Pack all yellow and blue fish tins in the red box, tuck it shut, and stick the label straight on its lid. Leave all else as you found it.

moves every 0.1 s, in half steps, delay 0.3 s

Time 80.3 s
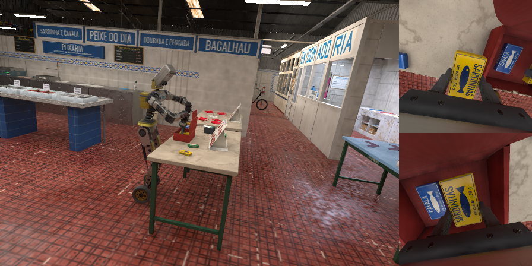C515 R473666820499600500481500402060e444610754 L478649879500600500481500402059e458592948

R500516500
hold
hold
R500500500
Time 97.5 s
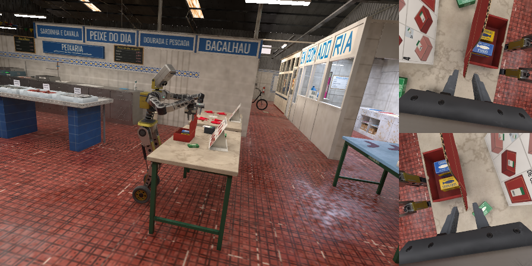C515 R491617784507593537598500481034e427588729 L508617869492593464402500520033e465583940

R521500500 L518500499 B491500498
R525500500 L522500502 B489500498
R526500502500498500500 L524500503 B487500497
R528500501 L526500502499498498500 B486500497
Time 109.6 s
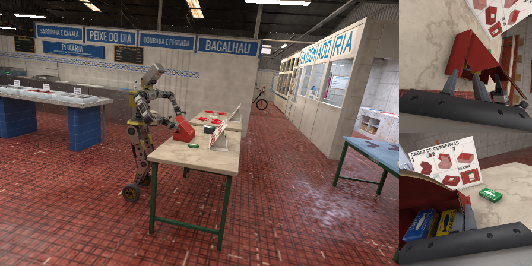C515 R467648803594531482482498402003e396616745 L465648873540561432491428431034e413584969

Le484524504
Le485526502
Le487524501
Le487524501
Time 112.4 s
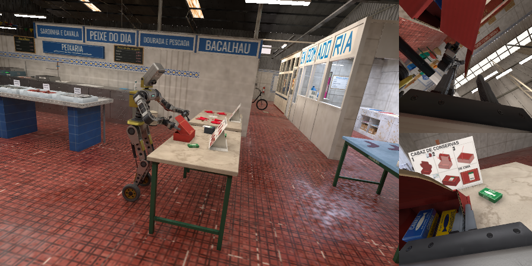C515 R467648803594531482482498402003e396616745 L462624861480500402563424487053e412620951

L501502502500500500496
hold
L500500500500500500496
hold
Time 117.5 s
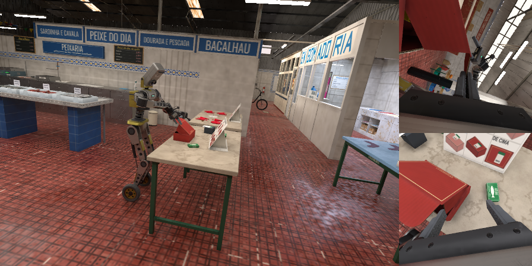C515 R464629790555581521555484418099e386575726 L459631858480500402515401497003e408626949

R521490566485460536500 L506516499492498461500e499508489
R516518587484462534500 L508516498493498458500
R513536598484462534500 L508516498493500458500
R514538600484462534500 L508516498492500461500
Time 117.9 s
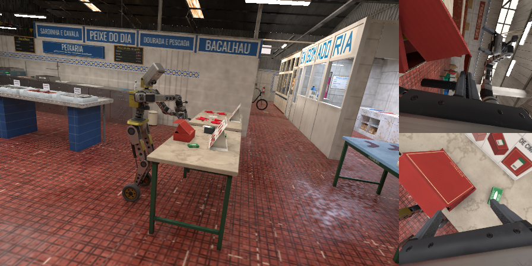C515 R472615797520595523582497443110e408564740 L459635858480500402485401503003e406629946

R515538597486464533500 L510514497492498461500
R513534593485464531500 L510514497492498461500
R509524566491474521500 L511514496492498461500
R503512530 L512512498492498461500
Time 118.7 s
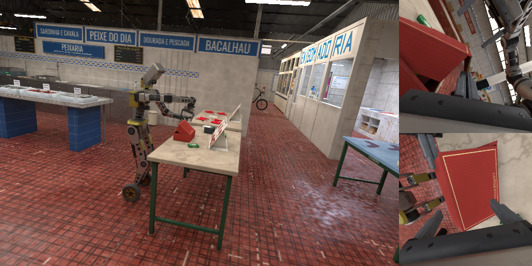C515 R476626829475597505595526482110e432570782 L461641858480500402436424513002e406633939

R487556501 Le502498503
R491540500500500500496 L500500500500500500500
R497520502
R498510501
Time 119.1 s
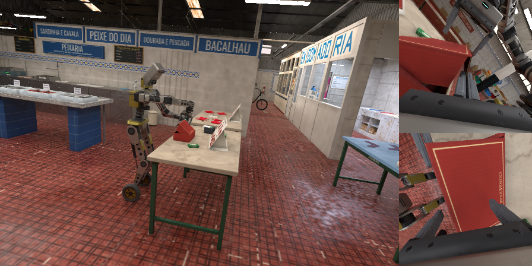C515 R472640829475597505595526481106e432577780 L463642857480500402423438516002e407634937

hold
hold
L502500499500500500511
R500504500
hold
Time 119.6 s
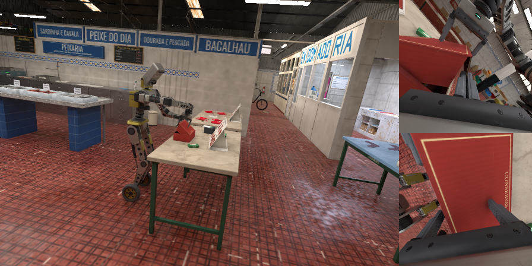C515 R471644829475597505595526481102e432578779 L463642857480500402423438515002e408634937

hold
L501500506
L505500529
R500506500501500497493 L510500551
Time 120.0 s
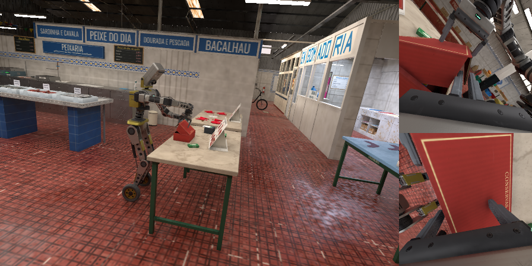C515 R471644829475597505595526481103e432578779 L463642857480500402423438515013e408634937

R500512500499500489500 L512502559
R498518501496500484491 L510500551
R500520500497500481500 L506500531
R500522500497500481493
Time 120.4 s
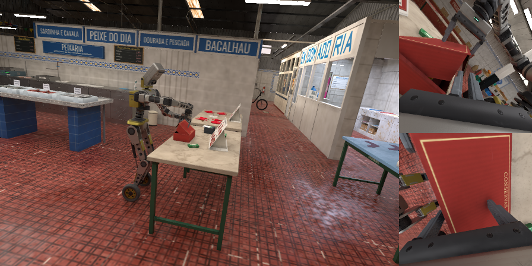C515 R471644829477597505595523481097e432578779 L465642865480500402423438515013e407633939

R502522499497500481500
R500524500497500481500
R500526500495500478500
R500530500495500475500
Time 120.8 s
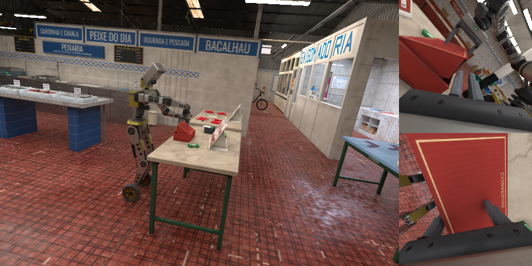C515 R471648829493600501598507480084e430577774 L466642870480500402423438515013e408631941

R497530499495500475500 L502500499
R497526499495500478500
R500516500498500488500
R502508499500498496500
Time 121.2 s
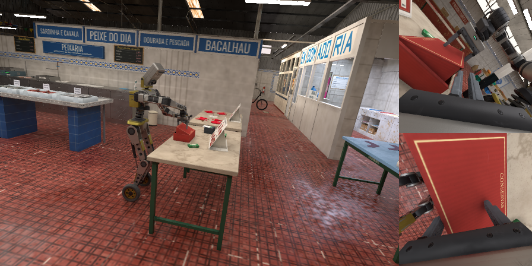C515 R470653830511599498597489480084e430577771 L466642870480500402423438515013e408631941

hold
hold
R497500502500500509513
R490498506503500519525
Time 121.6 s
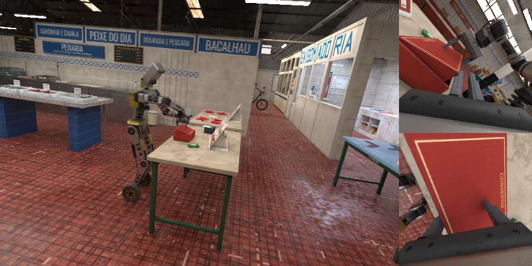C515 R469655830517598497597482481084e429577771 L466642870480500402423438515013e408631941

R487496510505500522500
R486496508504500520500
R484510509503498514500e503506510
R485524506500498509500
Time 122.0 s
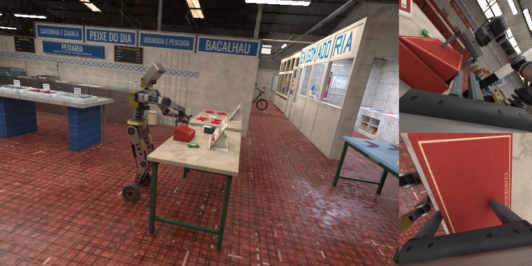C515 R468655830507600499598493480110e430578772 L466642870480500402423438515013e408631941

R490526503
R493522504
R495522503
R495520503
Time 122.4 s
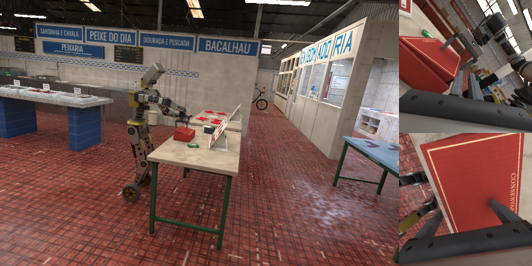C515 R466657831501600499598499480110e430578773 L466642870480500402423438515013e408631941

hold
hold
R496472500502500503500 L513506520513496482500
R496438500502502503496 L529510539526492465503
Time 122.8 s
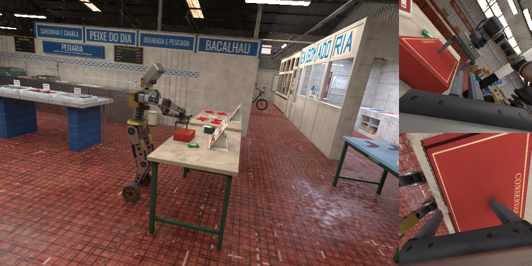C515 R466660831501600499598498480109e430581774 L466642870480500402423438515013e408631941

R503428494501512502500 L535508551534490458500
R507444487500522500491e495466487 L534508550534490458500
R513462474500538500500e494470485 L534508550534490458500
R517476468500548500490 L535508551532492459500e495468540
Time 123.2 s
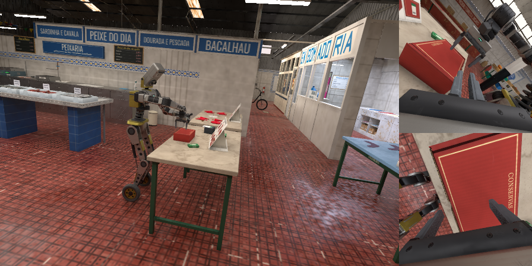C515 R466650831500600500597500477106e430576771 L471644877487519403411454503016e408627947

R517484465501554502500 L538510552532492459500
R517482465500554500491 L538506552533490456503
R516486466498554501500 L537508550534490458500
R517482468500554500491 L538506552532490459500
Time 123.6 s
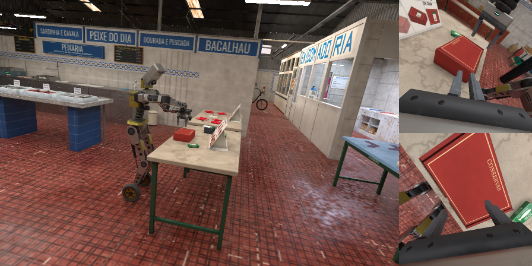C515 R468644826501600500587500451087e429572769 L477645886500541409402480491016e407623953

R518484467500554500500 L539504554532490459500
R517484465500554500490 L537504555534490458500
R516484466500554500500 L539502554534492458500
R517482465500554500491 L539502554532492459503
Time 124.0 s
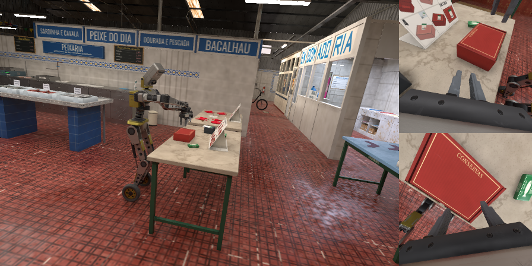C515 R472640818500600500556500417069e427570764 L487647899526560424403519482019e403616960

R517484465500554500500 L539500554531490457500
R516484466500554500491e495488491 L538500557531490457500
R516484466500554500500e496486493 L537498555532490459500
R517484468500550500500e497488495 L539498554534490458500
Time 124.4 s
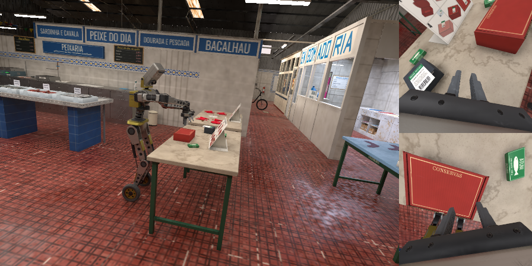C515 R476636810500600500519500402050e425569761 L495647911550565442416552485022e399613965

R510490481500530500500 L539496554534490458500
L537496555532490459504
L535494554531490460500
L531496547528492464500
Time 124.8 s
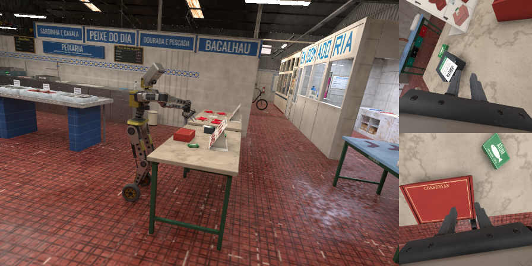C515 R479634804500600500487500401041e424566760 L502647921570559459434575495022e396611966

R500500500500500500500 L519496531519494476500
L508498514509496488500
L503500505
hold
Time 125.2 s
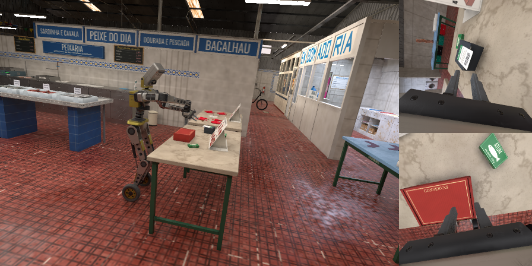C515 R479633804500600500485500401041e424566759 L509645931586544475457590509026e393614966

hold
hold
B500500499
B500500492
B500500482
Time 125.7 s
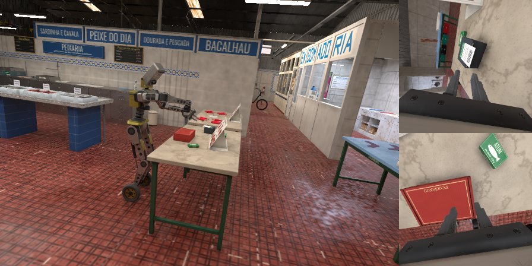C515 R479633804500600500485500401041e424566759 L510645932588542477459591511026e392617964

B500500478
B500500486
hold
R501500502
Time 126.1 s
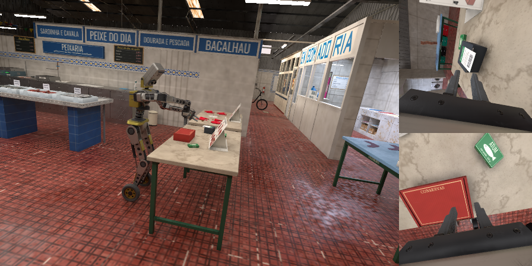C515 R477633799500600500481500402041e420566756 L513645926587542474460591512026e397617963

hold
hold
hold
hold
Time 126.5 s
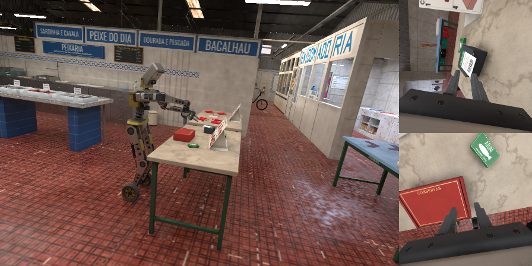C515 R477633798500600500480500402041e419566756 L514645925587542473460591512026e398617962

L513518499495500487500
L527538499493500474500
L533548498490502469500
L533544498489502467500
L530542501490500469500
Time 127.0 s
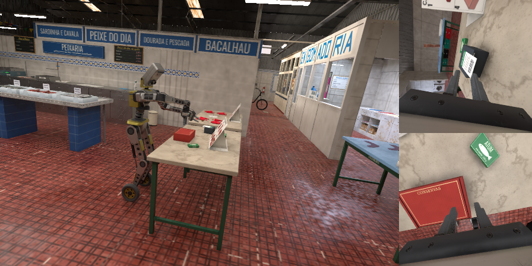C515 R477633798500600500480500402041e419566756 L516649925590534472468594510026e398620960

L531540499491500471500
L537528493493500474500
L541516487494500481500
L542506486496500489500
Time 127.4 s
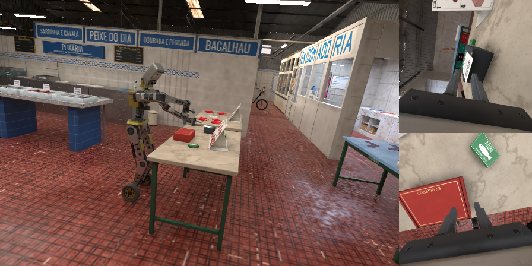C515 R477633798500600500480500402041e419566756 L522658924594513469488599503026e405621956

L539502488
L523500492
L508500498
hold
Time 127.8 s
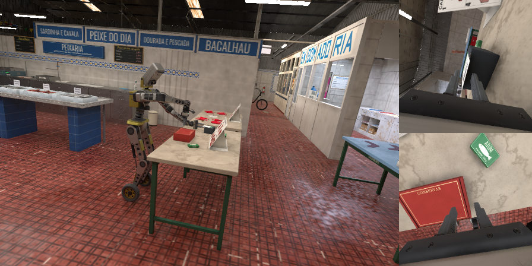C515 R477633798500600500480500402041e419566756 L532661921595499469500600500026e418624943

L501500502500500500474
L500500500
hold
hold
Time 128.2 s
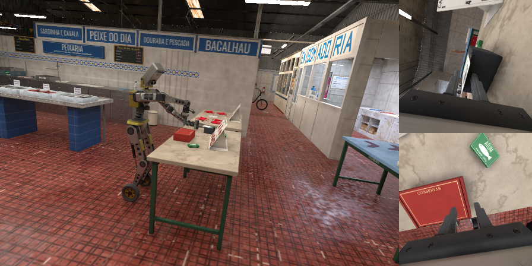C515 R477633798500600500480500402041e419566756 L533661921595500469500600500021e419624942

hold
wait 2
Le507488508
Le513480511
Le512478509
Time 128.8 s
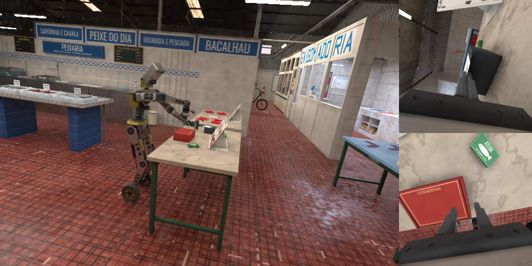C515 R477633798500600500480500402041e419566756 L533661921595500469500600500000e419624942

Le513480507
Le515480506
Le515478506
Le514478504
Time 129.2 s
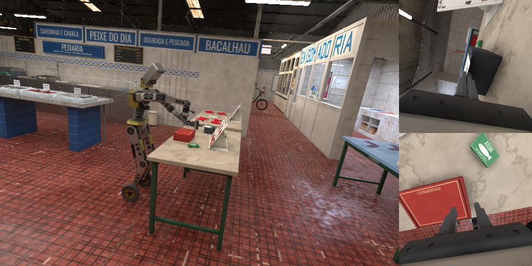C515 R477633798500600500480500402041e419566756 L533661921595500469500600500000e422620944

Le515480503
Le516480500
Le516480500
Le517480497
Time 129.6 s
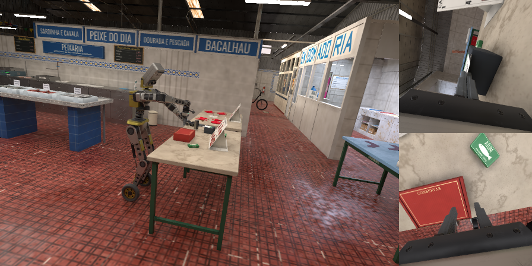C515 R477633798500600500480500402041e419566756 L533661921595500469500600500000e425615945

Le516480496
Le518480495
Le517480493
Le517480493
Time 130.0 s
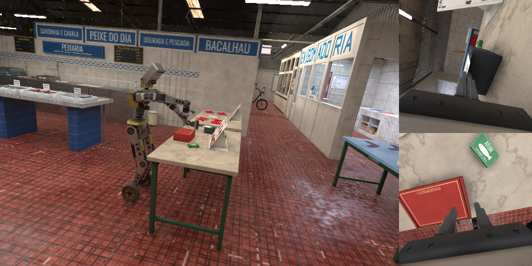C515 R477633798500600500480500402041e419566756 L533661921595500469500600500000e429611945

L494494501
L480482504
L466466510e480460550
L464446513500500500500e473446558
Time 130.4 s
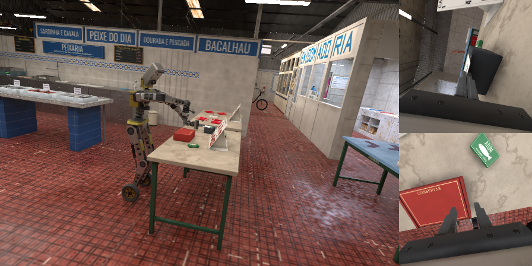C515 R477633798500600500480500402041e419566756 L533661921595500469500600500000e432608944

L460442506
L456446495
L449462474500500500500
L441480448
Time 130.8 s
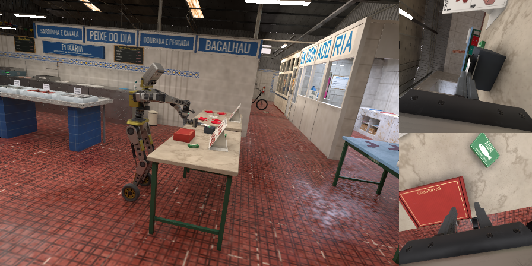C515 R477633798500600500480500402041e419566756 L527654923595500469500600500000e428600953

L433494429500498500500
L430500422
L430502420501498497500e505512493
L431502422501496497500e511516487
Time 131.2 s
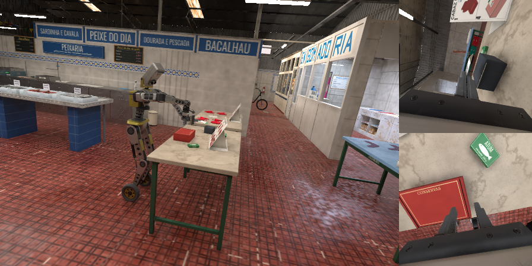C515 R477633798500600500480500402041e419566756 L516645918595500470499600500000e421594962

L433502421e512520484
L435502420500498500500
L437502416500498500500
L443502413500498500500e527536458
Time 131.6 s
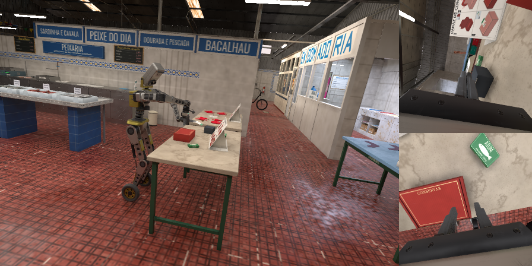C515 R477633798500600500480500402041e419566756 L499645899596500473500600500000e421597960

L449502412500498500500e534538447
L454500409500496500500e532544439
L457502407e526550431
L463502404499498498500e524550423
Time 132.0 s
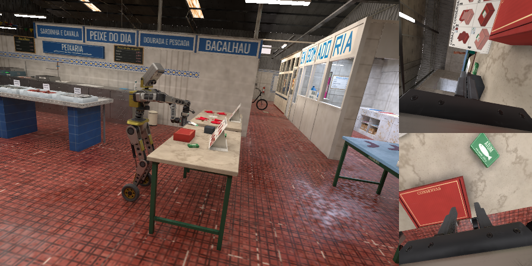C515 R477633798500600500480500402041e419566756 L486646881597500474500600500000e426605952

L466502402499498498500e520550416
L467502399500496500500e514550410
L470502400e509544406
L469500398500498500500e504540404
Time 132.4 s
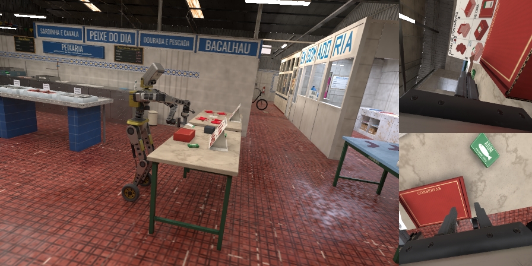C515 R477633798500600500480500402041e419566756 L477646861597500476500600500000e432616936

L471500402498498501500e497534403
L471502406498498501500e491530406
L477502430500498500500
L489500463
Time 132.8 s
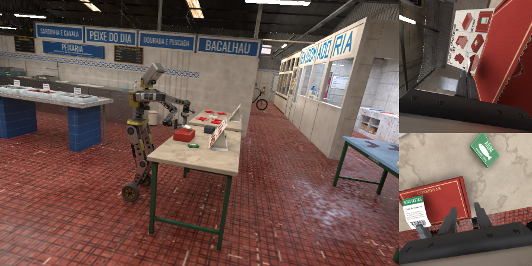C515 R477633798500600500480500402041e419566756 L472646842598500478500600500000e433623920

L496500489
L499500498
hold
hold
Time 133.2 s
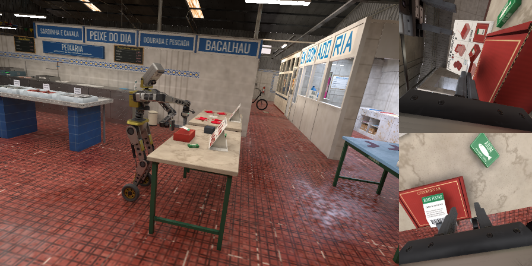C515 R477633798500600500480500402041e419566756 L467647827598500480500600500000e431627905

R503504505 L500504500
R515520531 L501522502
R527538561 L501538502501500502500
R533548576 L502536503503500510500
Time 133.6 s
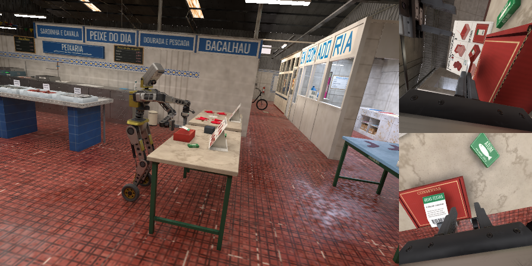C515 R477633798500600500480500402041e419566756 L467647827598500480500600500000e431627905

R534548577 L501522502503500517500
R534548577 L500514500504500523500
R533550571e524536589 L500512500505500525500
R520550544e513528561 L500512500506500524500
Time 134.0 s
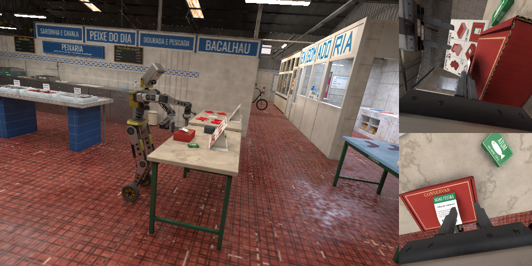C515 R482641811500600500480500402041e427573771 L467653827598504480496600501000e429629905

R508548514 L497512499505500522500
R502544499 L499506498502500512500
R500536500 L500502500
R500528500
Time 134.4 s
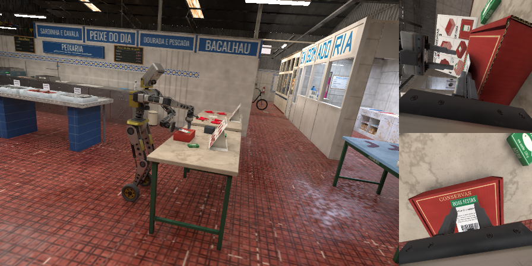C515 R488651823499600500481500402041e430579783 L467655827596520480480598504000e430629906

R502520499 L501500502500500500500
R500512500
hold
hold
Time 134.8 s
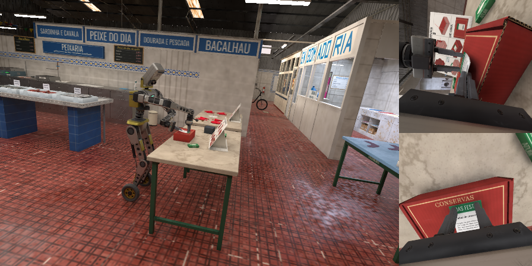C515 R488659823500600500480500402041e430584785 L467656827595526480475597505000e430628907

L500498500500500500510
L498494501
L489492504
L478492510
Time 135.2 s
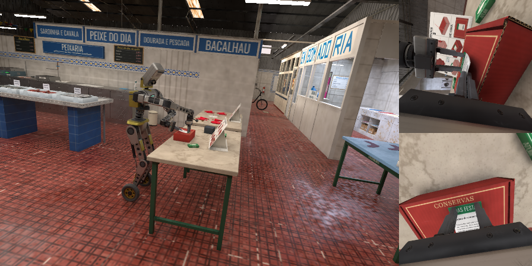C515 R488659823500600500480500402041e430584785 L467656827595526480475597505003e430628907

L477496533e499496528
L485498559e502488554
L500500582e503482576
R496508500 L511502585
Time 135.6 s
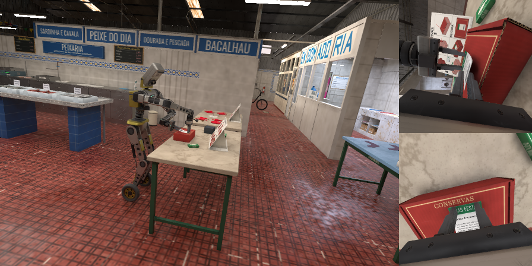C515 R488659823500600500480500402041e430584785 L464655828595526480475597505010e430629908

R478508505 L511512558
R455508509 L506518524
R440510511 L500514504
R438510512e493488467
